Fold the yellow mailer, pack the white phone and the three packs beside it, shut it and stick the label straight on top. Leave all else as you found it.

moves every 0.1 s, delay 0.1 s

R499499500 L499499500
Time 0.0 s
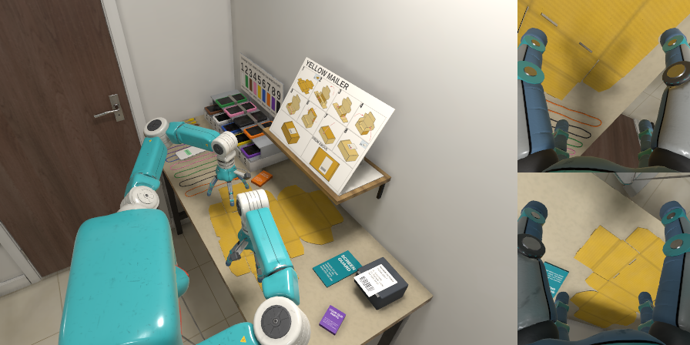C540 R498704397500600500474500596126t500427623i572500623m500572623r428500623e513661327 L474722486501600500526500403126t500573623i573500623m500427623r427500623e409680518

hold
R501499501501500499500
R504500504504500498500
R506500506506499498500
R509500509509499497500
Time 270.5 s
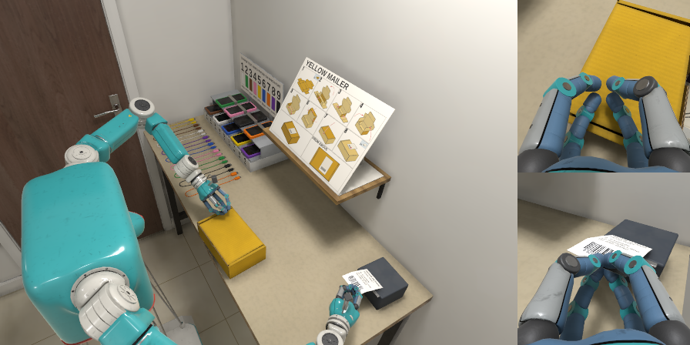C540 R568732389547514587557570457000t500494622i506500623m500506622r494500623e478714305 L471732469567557453493442419013t500513623i513500623m500487623r487500623e386671540

R457479481
R460482482
R476489490
R492495497
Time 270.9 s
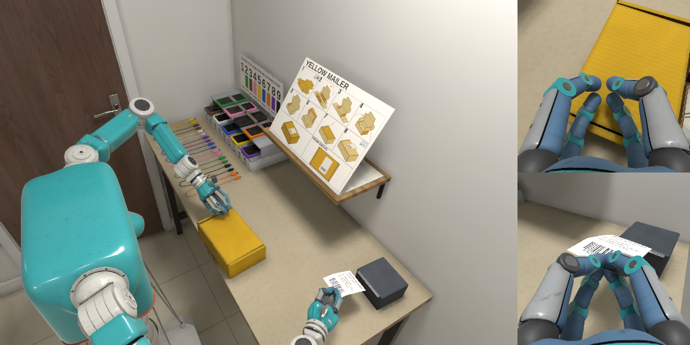C540 R551724381548514587557570457000t500494622i506500623m500506622r494500623e469708289 L471732469567557453493442419013t500513623i513500623m500487623r487500623e386671540

hold
hold
B498500499
R499498500500499499500 B488500495
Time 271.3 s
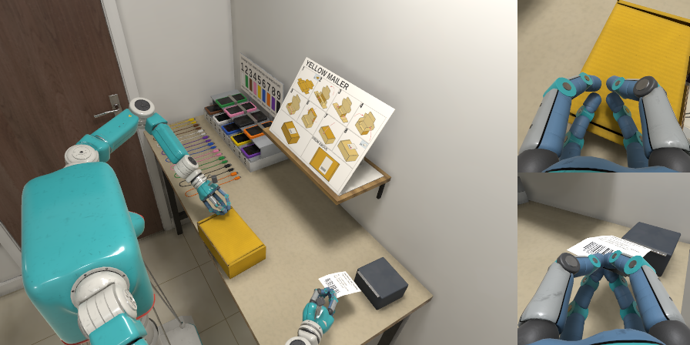C540 R551724381547514587557570458000t500494622i506500623m500506622r494500623e469709289 L471732469567557453493442419013t500513623i513500623m500487623r487500623e386671540

B473500489
B463500484
B463500483
Ri479500485 B472499484
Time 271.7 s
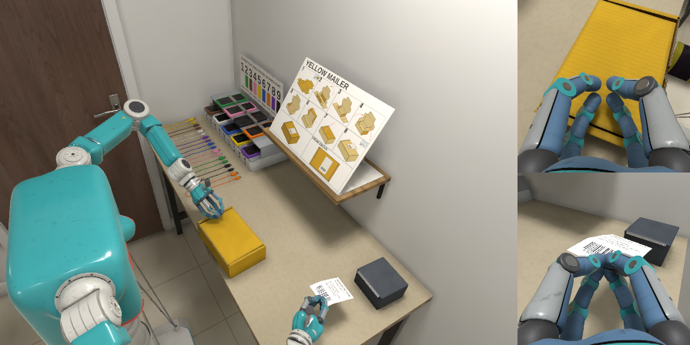C540 R539723372549513586557570457000t500494622i506500623m500506622r494500623e453709281 L461731461566557452491442419013t500513623i513500623m500487623r487500623e378671534

hold
hold
R503501502500500501500
hold
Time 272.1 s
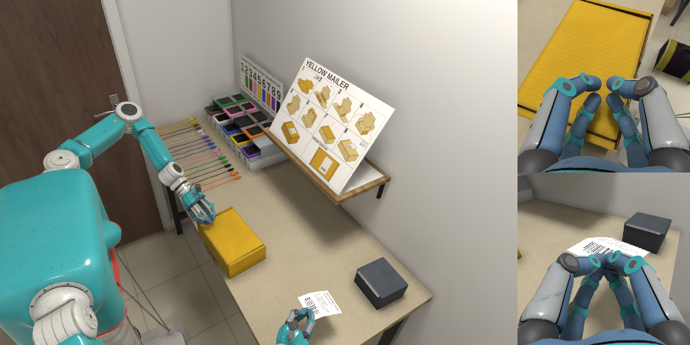C540 R535724366551514585556570455000t500494622i506500623m500506622r494500623e448709278 L459732457565557450489442419013t500513623i513500623m500487623r487500623e378672532

hold
hold
hold
hold
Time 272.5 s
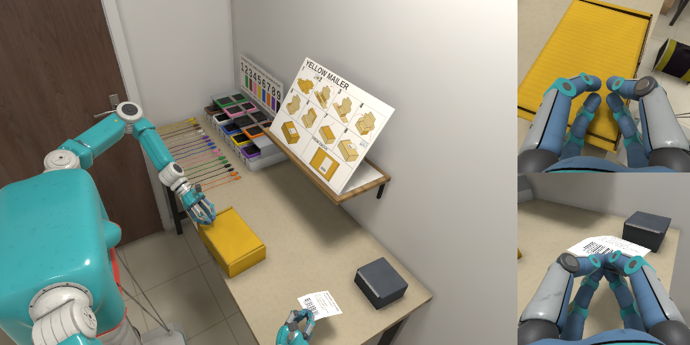C540 R534724365551514585556570455000t500494622i506500623m500506622r494500623e448709278 L459732457565557450489442419013t500513623i513500623m500487623r487500623e378671532

hold
R482498515500498500500 L511498511500499500500 B500500500
R466498530500496500500e499498498 L523498523500497500500e504492498
R458497536500496500500i480500486r523500482e501490496 L528498528500497500500
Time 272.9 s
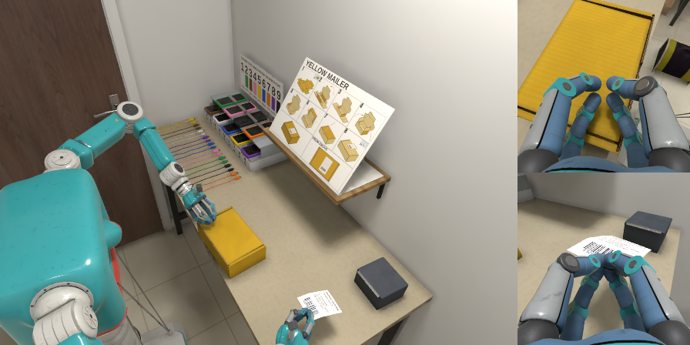C540 R529724370549514586556570456000t500494622i506500623m500506622r494500623e448708277 L462732460566557451490442419013t500513623i513500623m500487623r487500623e379669532

R459497536500496500500e506486498 L525498525500497500500
R459497536500495500500 L517497516
R459497536500495500500
R459497536500495500500
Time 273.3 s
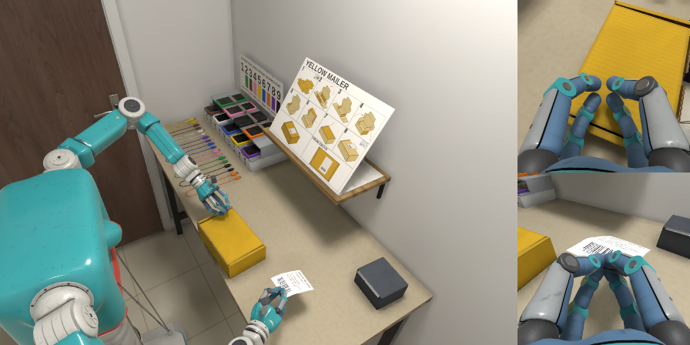C540 R512723385544514589559570460000t500494622i506500623m500506622r494500623e452701277 L471732468567557453493442419013t500513623i513500623m500487623r487500623e382664530

R459497536500495500500e519486512
R460497535500496500500e519492516
R460498535500496500500e520496520
R462499536500496500500e520502524
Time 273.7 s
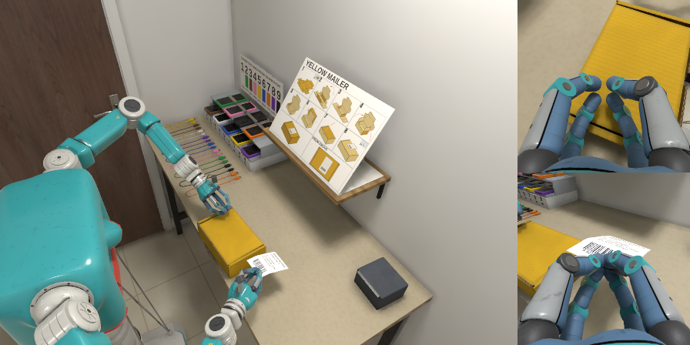C540 R494722401538514591561570464000t500494622i506500623m500506622r494500623e460697284 L471732468567557453493442419013t500513623i513500623m500487623r487500623e382665530

R466500535500496500500
R470502534
R473504534
R475505535499499500500
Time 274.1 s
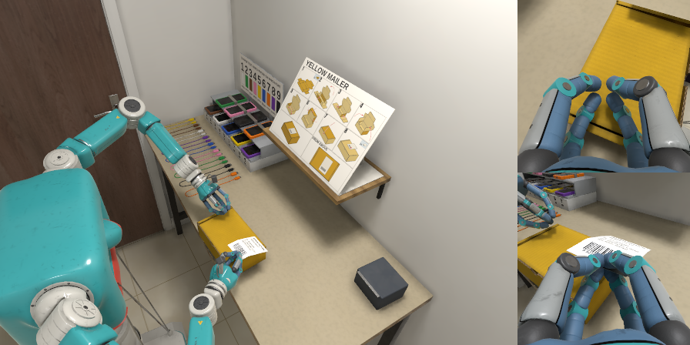C540 R480723416534513593563570467000t500494622i506500623m500506622r494500623e468702297 L471732468567557453493442419013t500513623i513500623m500487623r487500623e382665530

R477505535
R479506534500500500500
R481506531
R487503519
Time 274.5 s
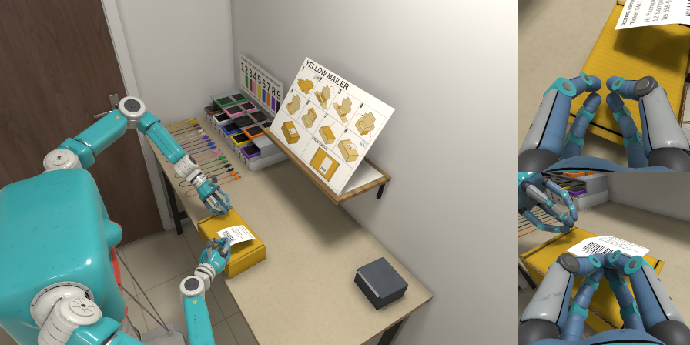C540 R471726431533514593563570467000t500494622i506500623m500506622r494500623e471709313 L471732468567557453493442419013t500513623i513500623m500487623r487500623e382665530

R495500506
hold
R499498499
hold
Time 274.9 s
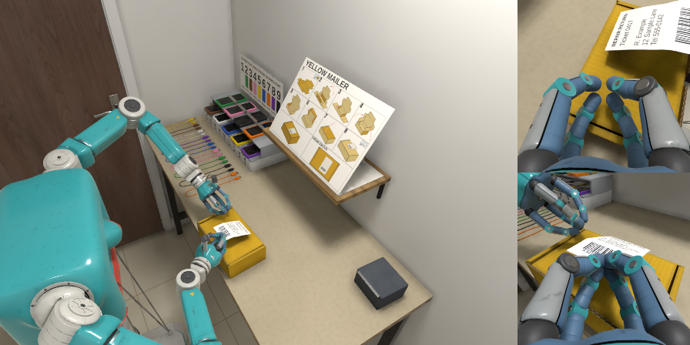C540 R469727434534514593563570467000t500494622i506500623m500506622r494500623e472710315 L471732468567557453493442419013t500513623i513500623m500487623r487500623e382665530

hold
R499507503500501500500
R499515505500503500500 L500498499
R499514505 L502498498501499501500
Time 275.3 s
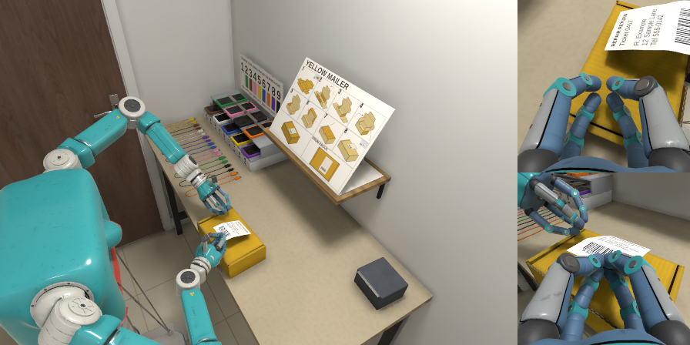C540 R469729435534514593563570466000t500494622i506500623m500506622r494500623e470713317 L471732468567557453493442419013t500513623i513500623m500487623r487500623e382665530

R499507503i481499487r524499481 L504497495501498502500
R499503500500501501500 L506497492501497502500
L507497492502497503500
R499499500499500501500 L507497493502497504500
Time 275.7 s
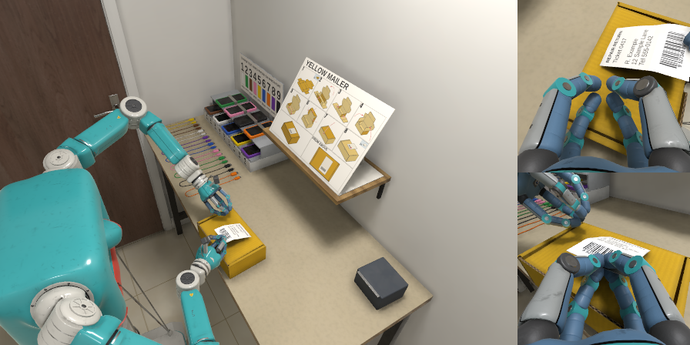C540 R469733436537514592561570465000t500494622i506500623m500506622r494500623e469715318 L473731466567560456497443418013t500513623i513500623m500487623r487500623e386664527

R499499500 L507496492502497503500
R499500500499500501500 L507497491502497503500
L507496492502497503500
R499499500499500501500 L507496492502497503500
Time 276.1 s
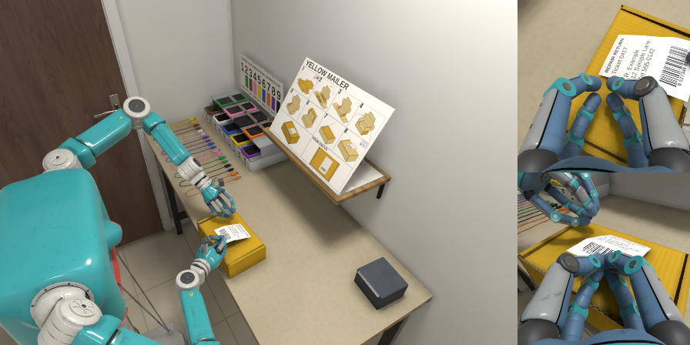C540 R468733436536516592561571464000t500494622i506500623m500506622r494500623e470714318 L477730463566564461503446416013t500513623i513500623m500487623r487500623e391661524

R499500499 L507496492502497503500
R500500499500500501500 L507496491502497504500
R500500499500500501500 L507496491502497504500
R500499499499500501500 L508497492502497503500e512491487
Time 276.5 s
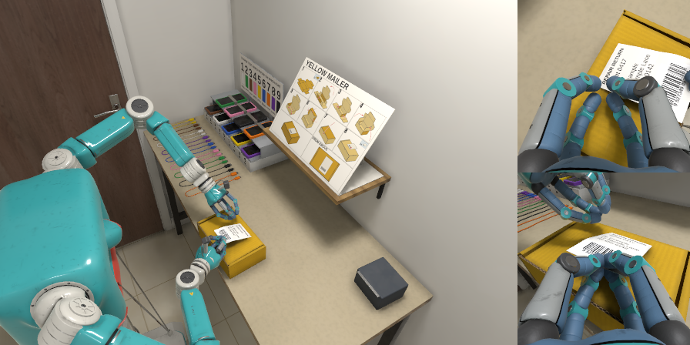C540 R469734436536517592559572463000t500494622i506500623m500506622r494500623e470714318 L480729459564569466510448415013t500513623i513500623m500487623r487500623e396658519

R499499500 L508497492501497503500e512490486
L507496492501497503500
R499500500500500501500 L507496491502497503500
R499500500499500501500 L507496492502497503500
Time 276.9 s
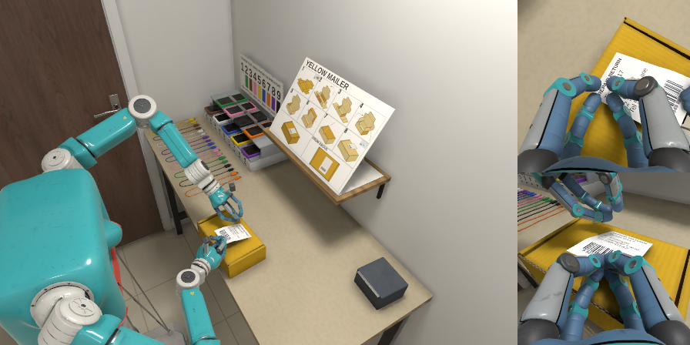C540 R469734436536518592559572463000t500494622i506500623m500506622r494500623e470714318 L483729456562573470516451414013t500513623i513500623m500487623r487500623e401654513

R499499500499500501500 L508496492502497503500
R499499500 L508497492502497503500
R499500499500500501500 L507497492502498503500
R499500499499500502500 L506497493502498503500
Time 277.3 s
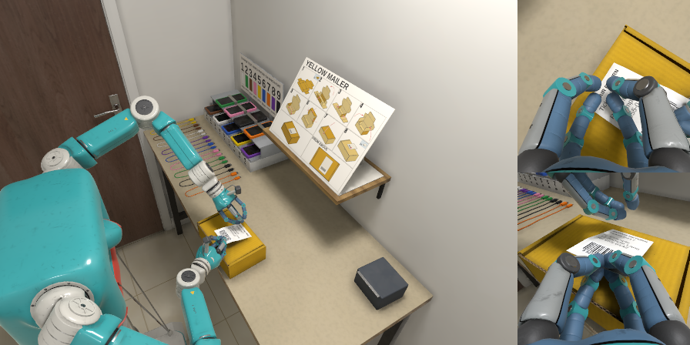C540 R468734436536520591558572462000t500494622i506500623m500506622r494500623e471713319 L487728453560576475522454414013t500513623i513500623m500487623r487500623e405652507

R499500499498500503500t500515490i481499488r524499481 L505498493501498503500
R499499500496500505500 L504503495
R499499500495500507500 L501507498500499501500e505504495
R499499500495500508500 L500509500e503503497
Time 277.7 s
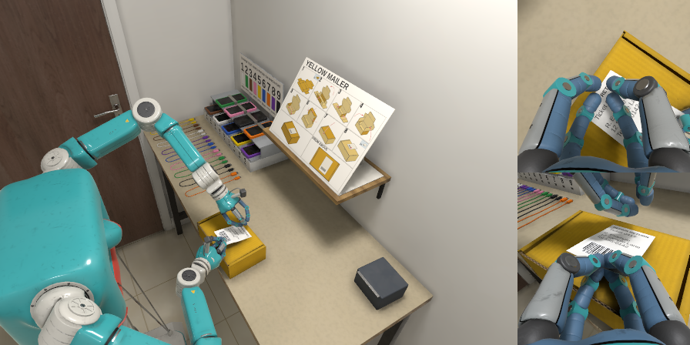C540 R468735436534526590553574459000t500494622i506500623m500506622r494500623e473709320 L489729451557579477526456414013t500513623i513500623m500487623r487500623e408652504

R499500499494500509500 L499509500
R499500499494500509500 L499510499
R499499500495500508500 L499510500
R499498500495500508500 L499510500
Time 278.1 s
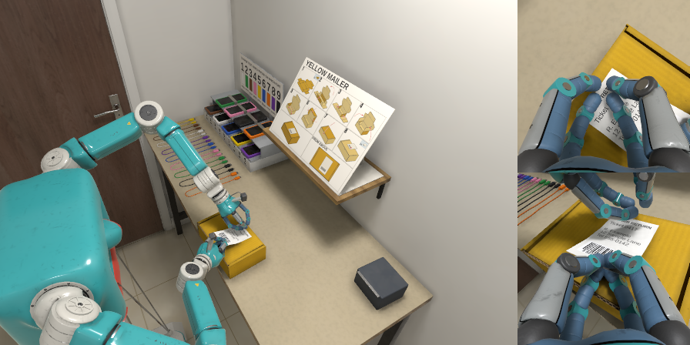C540 R468736436530537588544576453000t500494622i506500623m500506622r494500623e476703321 L489734451557579477526456414013t500513623i513500623m500487623r487500623e409655503

R499498500495500507500 L499510499
R499499500496500505500 L499510499
R499499499498500503500 L498510499
L497506499
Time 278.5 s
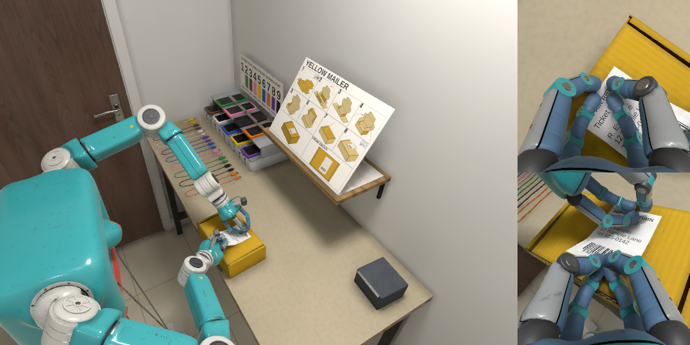C540 R468736436527545585537577448000t500494622i506500623m500506622r494500623e478698323 L489738451558579477526456414011t500513623i513500623m500489622r488500623e410659503

L498505499r498500501
Lm500496502r496500501
Lm500495503
Rt500511493i486499492m500483489r519499487 Lm500494503r495500502
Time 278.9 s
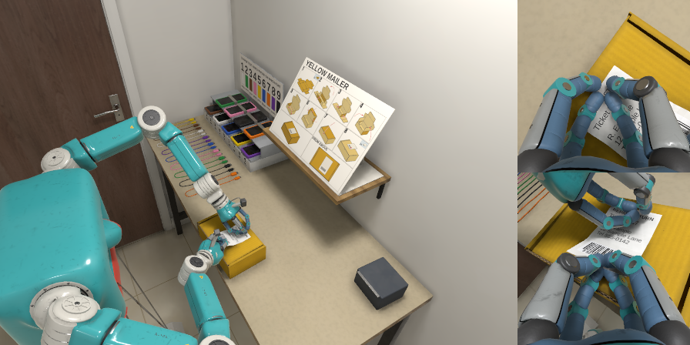C540 R468736436526545585536577448000t500494622i506500623m500506622r494500623e478698323 L489739450558578477526456414009t500513623i513500623m500491621r490500622e410659504

Rt500504498i495500498m500494497r507500496 L497503499m500493504r494500503
R500499500t500499500i501500500m500501500r499500500 L495503498m500492504
Rt500498500i502500500m500502500r498500500 L494502497m500491504r493500503
Rt500497499i503500499m500503499r497500499 L493502497m500491504r493500503
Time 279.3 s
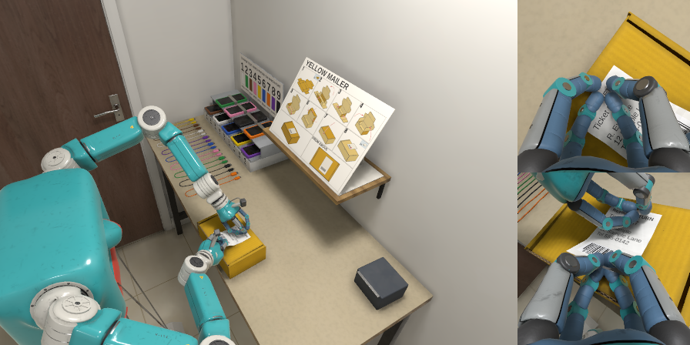C540 R468736436526545585536577448003t500492623i507500624m500508623r493500623e478698323 L488738450558578477526456414009t500513623i513500623m500490622r489500622e409659504

Rt500496499i504500499m500504499r496500499 L493502497m500490504r493500503
R500498501t500493500i510500499m500508500r489500500 L493503496
Rt500494501m500508501r488500501 L493503496m500490503r494500503
R499498500i506500501m500506501r488500502 L492503496r494500503
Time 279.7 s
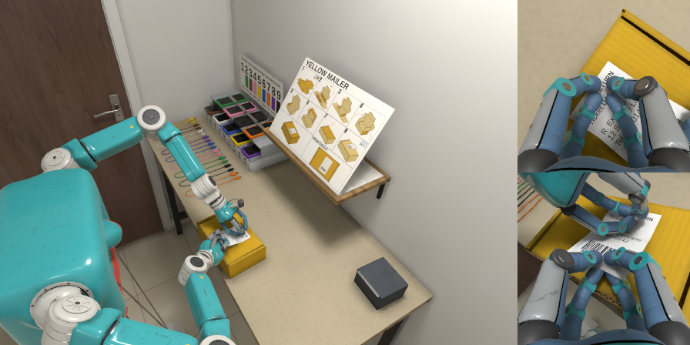C540 R468736436526545585536577448013t500486622i513500622m500513622r489500621e478698323 L486738449558578477526456414011t500513623i513500623m500489623r488500623e409659505

Rt500498501m500502501r490500502 L492503496m500490503
R499498499r494500501 L493504496
L493504496r494500502
Rr499500500 L492504497
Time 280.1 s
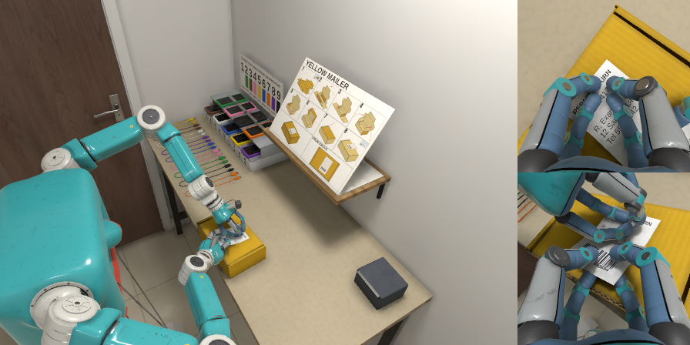C540 R468736436526545585536577448020t500483623i517500623m500517623r478500623e478698323 L484738447558578477526456414013t500513623i513500623m500487623r487500624e409659505

R500498500r501500500 L494504498
Rr502500500
Rr503500500 Lm500492504
Rr503500500
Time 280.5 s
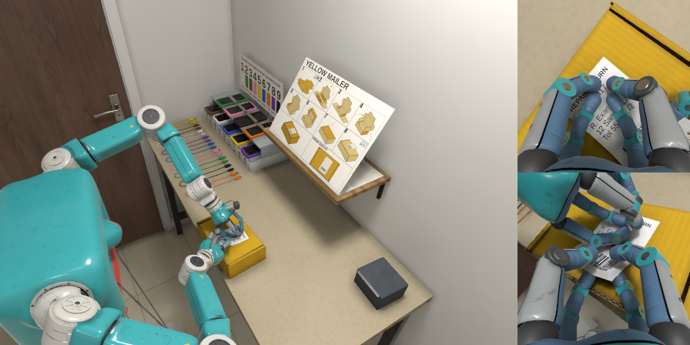C540 R468736436526545585536577448020t500483623i517500623m500517624r478500624e478698323 L483738447558578477526456414013t500513623i513500623m500487623r487500623e409660505

Rr504500500
Rr504500499
R498499497500499500500r504500499 L496504498
R494498491501498500500r504500499 L493504496e501501499
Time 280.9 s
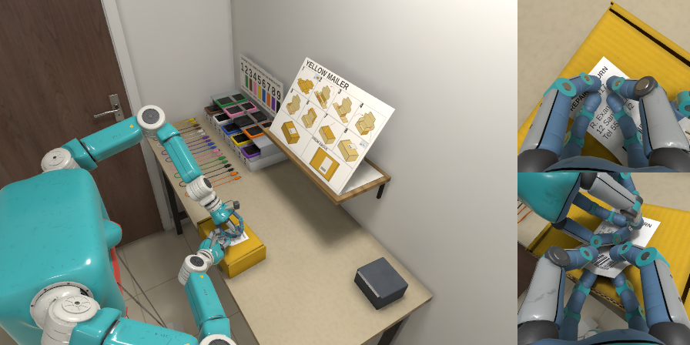C540 R468736436526545585536577448020t500483623i517500623m500517624r480500624e478698323 L483738447558578477526456414013t500513623i513500623m500487623r486500624e408660505

R491496486502497499500r505500498 L490504494500500501500
R490495483503496498500 L490504494m500491503
R494493481505493498500r505500497 L491505496r495500501
R501491478507490497500 L491505497
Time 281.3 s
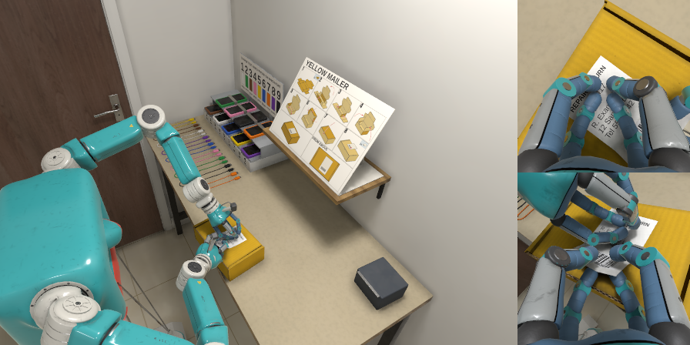C540 R466735431523542588540578452020t500483623i517500623m500517624r481500625e476698315 L480738444558578477525456414012t500513623i513500623m500488623r486500623e408660506

R507489474508488495500 L490504496r495500502
R511489472508487494500r507500496 L489504495m500489504
R515490472507486495500r501500500 L487505493
R520491473507487496500r498500501 L486505493
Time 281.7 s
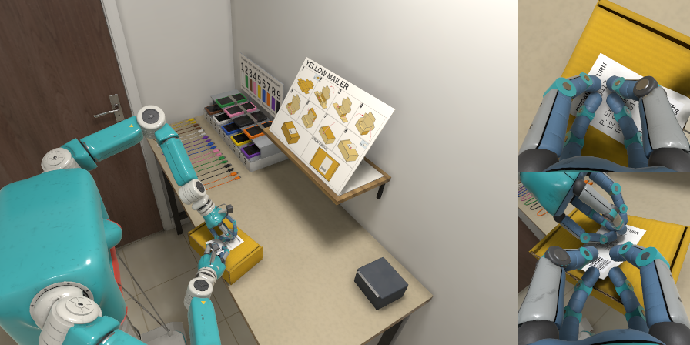C540 R469731421510531595552579469020t500483623i517500623m500517624r486500622e471694298 L477738442558578477526456414012t500513623i513500623m500488623r487500623e408661507

R526491473506489497500 L486505493
R531490473504490498500 L487505492m500489504
R535489473503490499500 L487506492e502503498
R536489473502490500500e498489493 L487506492r494500503
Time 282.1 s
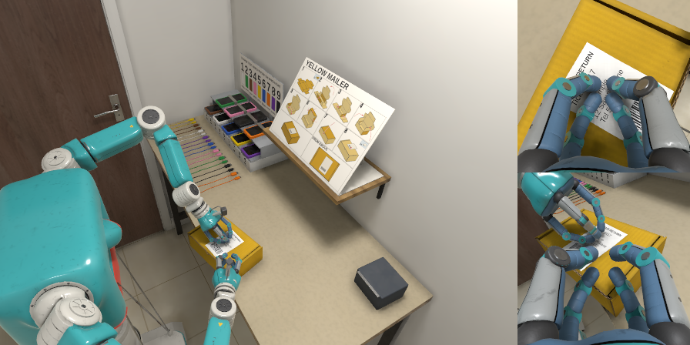C540 R481727409495524597559579484020t500483623i517500623m500517624r484500623e466692289 L473738439559578478526456414012t500513623i513500623m500488623r488500623e408661507

R529491478502492500500e501490498 L488506493r494500503
R514494489e501495500
R503498497e500500500
R499499500
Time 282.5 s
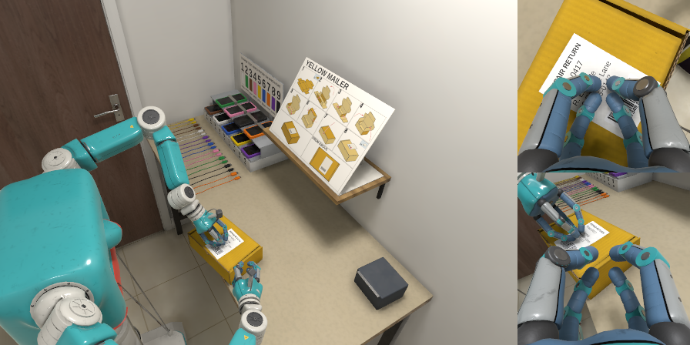C540 R490725402486522597560579491020t500483623i517500623m500517624r484500623e466689289 L470738438559578478525456414012t500513623i513500623m500488623r487500623e408661507

hold
Lm500488504
hold
L499505501
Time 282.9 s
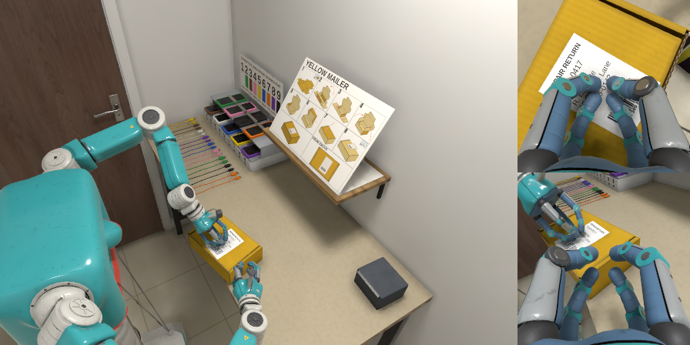C540 R490725402487522597560579491020t500483623i517500623m500517624r484500623e466689289 L470738438559578478525456414012t500513623i513500623m500488623r487500623e408661507

L502505503
L505505505
L508505507
L510505508r494500502
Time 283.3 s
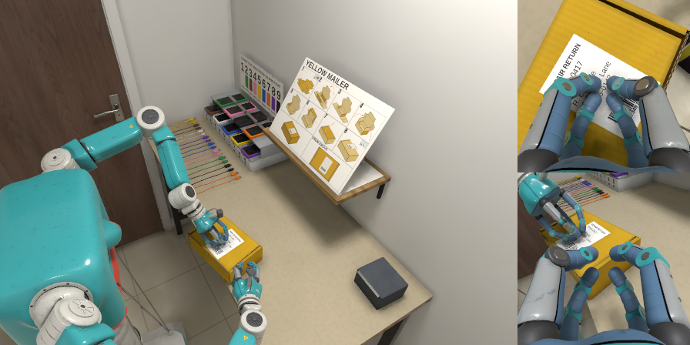C540 R490724402487521597561579491020t500483623i517500623m500517624r484500623e466689289 L471738438558578477525456414012t500513623i513500623m500487623r487500623e408661507

L509505509
L509505508m500488505
L509505508
L506505506m500487505
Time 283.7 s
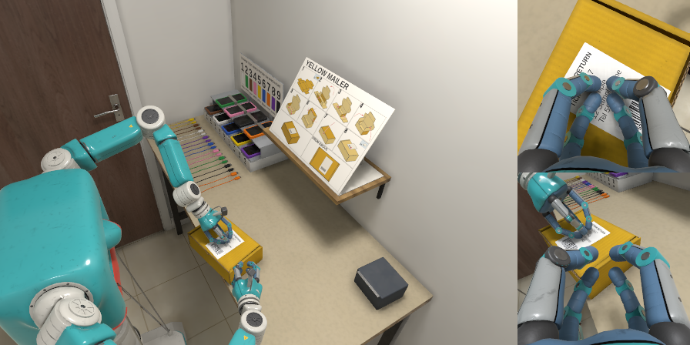C540 R490724402487521597561579491020t500483623i517500623m500517624r484500623e466689289 L474738440558578477526456414012t500513623i513500623m500488623r486500623e408661506

hold
hold
R481508503499506496500t500501500i498500499m500498499r501500500 L506506507r496500502
R460517506497512493500t500507497i489500495m500489495r510500496 L510505510
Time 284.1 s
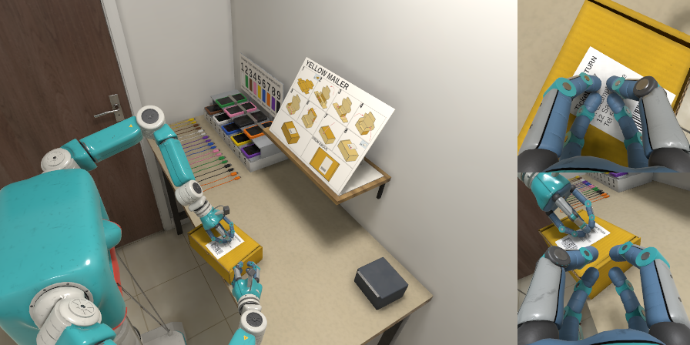C540 R490725402488522597561579490020t500483623i517500623m500517624r484500623e465690287 L475738441558578477525456414012t500513623i513500623m500488623r486500623e408660506

R450521507496514492500t500503500i496500500m500496500r503500500 L511505510
R453520509496514492500t500506497i491500496m500491496r508500496 L511506510
R455521514497514494500t500512493i483500490m500483490r517500490 L512506511m500486504e503500496
R459522518497514496500t500501499i498500499m500498499r502500499 L511506511r496500502
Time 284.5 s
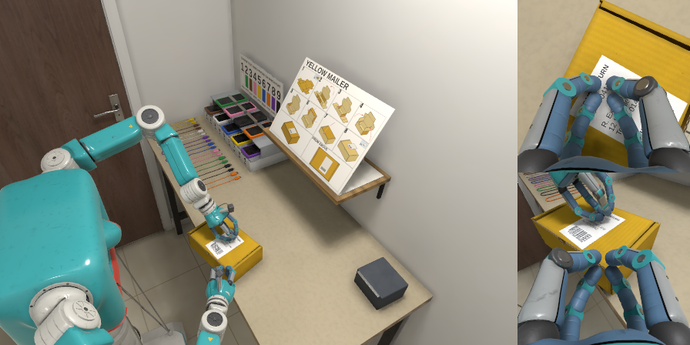C540 R469734405510527596566570473006t500489621i509500621m500509621r490500620e460701285 L480738444558578477526456414012t500513623i513500623m500488623r486500623e408659506

R462523524497514498500t500504498i493500497m500492496r507500497 L509506510r496500502
R465523529497513500500t500498501i501500501m500500501r499500501e496553539 L505506510
R468523531498512500500t500500501i499500500m500498500r501500500e491552544 L501506510
R473522530498511500500t500496503i504500503m500503502r496500503e489545546 L497506511r496500502
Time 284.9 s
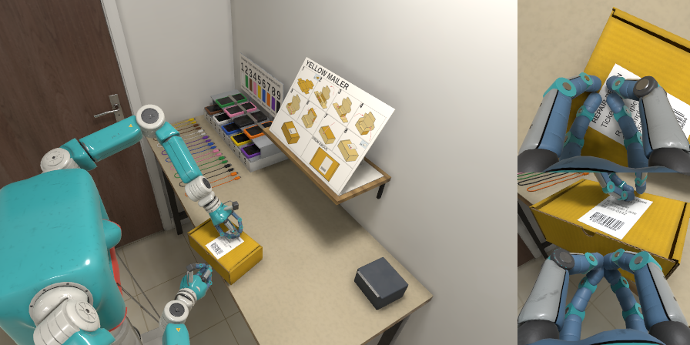C540 R453744416529530591561568459003t500491620i508500620m500508621r492500620e457723300 L483738447558578477525456414012t500513623i513500623m500487623r487500623e408659506

R481518528499508501500t500501500i498500499m500497498r502500499e495529542 L493506510m500486505
R491513525t500497502i505500503m500505502r496500503 L492506509
R498506515500501500500t500498501i504500502r496500502 Lm500485505
L497506504
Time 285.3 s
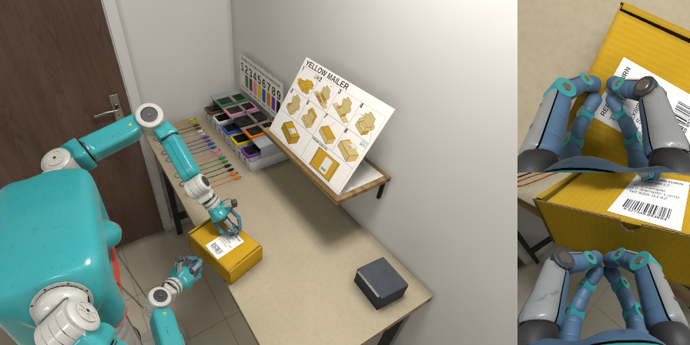C540 R447751427537531588556568453007t500489622i510500622m500510622r490500622e455732314 L481738449558578477525456414012t500513623i513500623m500488623r488500623e407659508

R500499500m500502501
hold
Lm500484505
Lr494500503
R501500501
hold
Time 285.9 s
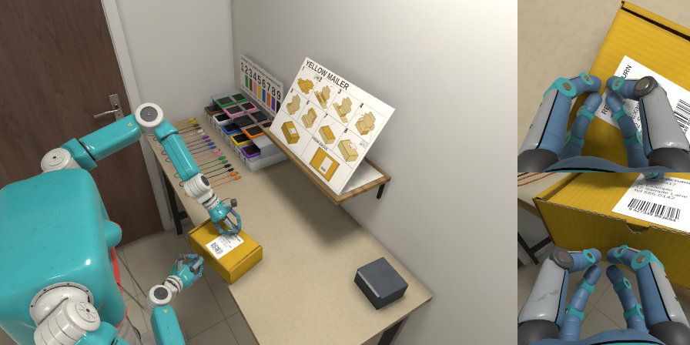C540 R447751427537531588557567452012t500487623i513500623m500513623r487500623e455732314 L481738449558578477525456414012t500513623i513500623m500488623r488500623e406659508

Lm500483506
R500499500
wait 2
R502499502 L497497502r493500502
R504499503 L497489500m500482505
R504498504 L499482498r497500501
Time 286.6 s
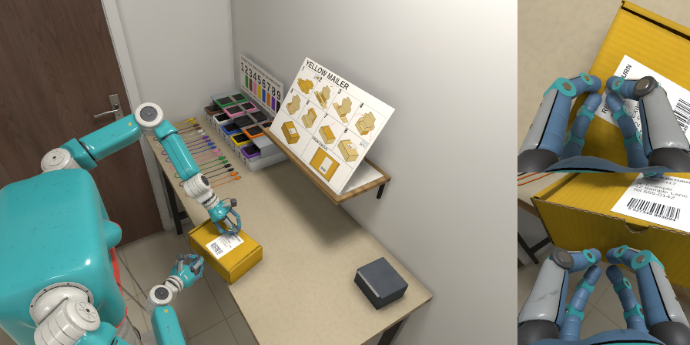C540 R448751428537531588557567452012t500487623i513500623m500513623r487500623e456731314 L480737450558578477526456414017t500513623i513500623m500483626r484500625e406657508

R504499503 L499479496m500492501r503500499
R507498505500502500500 L496485493m500508497r505500498
R510498507500503500500 L493493491m500514496e500493497
R512497509500503500500 L491498491m500513496
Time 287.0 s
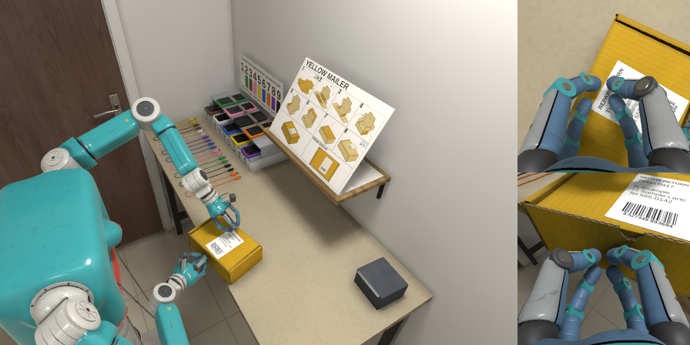C540 R451751430539531587556567451012t500487623i512500623m500513623r487500623e457731316 L479731448558579478526456414024t500513623i513500623m500476627r485500624e405652507

R513497509500504500500 L491498490m500508497
R512497509500504500500i503500501 L491498490
R511497508500503500500 L491499489
R512497509500503500500i504500501 L491499489m500501500
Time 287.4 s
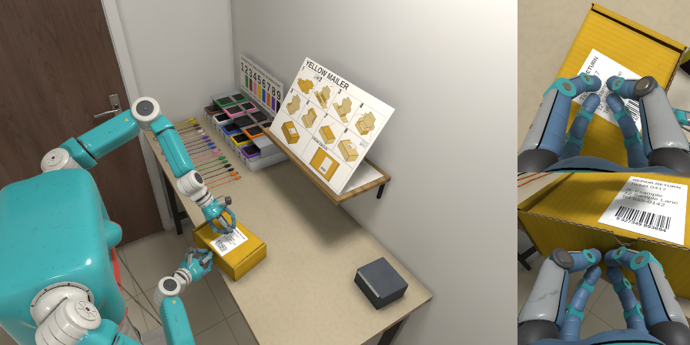C540 R456750434543531585553567449012t500487623i510500622m500513623r487500623e458731321 L476730443558579478526456414014t500513623i513500623m500486623r487500623e406653506

R512497508500504500500i505500502 L491498490
R507498505i506500502 L494499494
Ri506500503
hold
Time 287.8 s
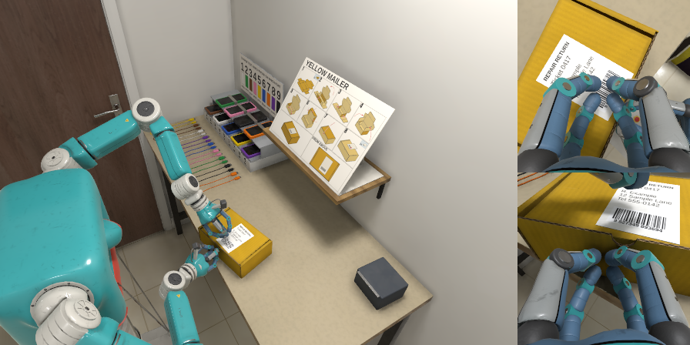C540 R460750436546531583551567446012t500487623i512500622m500513623r487500623e459731323 L473730440558579477526456414013t500513623i513500623m500487623r487500623e406653506

hold
hold
R500498490i504500502
R502497479500498500500
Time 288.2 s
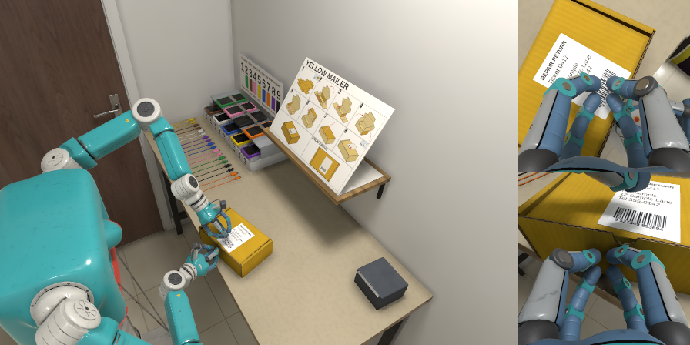C540 R460750436546531583551567447012t500487623i514500624m500513623r487500623e459730322 L473730440558579477526456414013t500513623i513500623m500487623r487500623e406653506

R512498471500494500500i500500499
R522500469500490500500i497500499
R529501468500488500500
R529501470500488500500i498500499 L500501500
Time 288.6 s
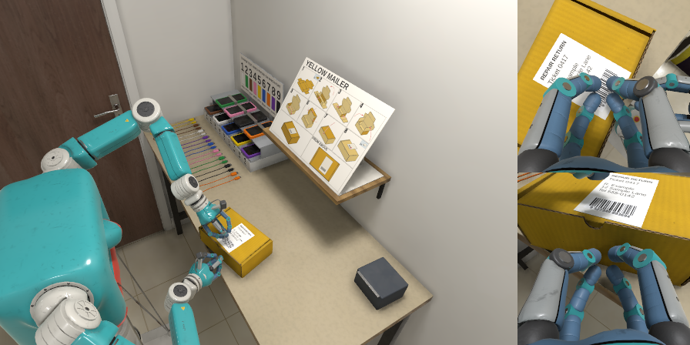C540 R467750424538531587556567452012t500487623i515500624m500513623r487500623e463719305 L473730440558579477526456414013t500513623i513500623m500487623r487500623e406653506

R524500479500492499500 L499506500
R517499492500496499500 L498511500
R513499500 L499514501
R510499502 L500515501
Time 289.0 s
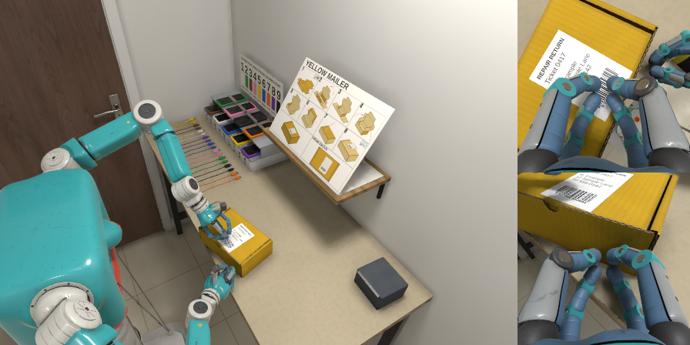C540 R476751417529531591561567458012t500487623i513500623m500513623r487500623e464713299 L473734440558579477526456414013t500513623i513500623m500487623r487500623e407657506

R505499501 L500514499e504510498
R501499500 L500512498
L503506494
L506504491
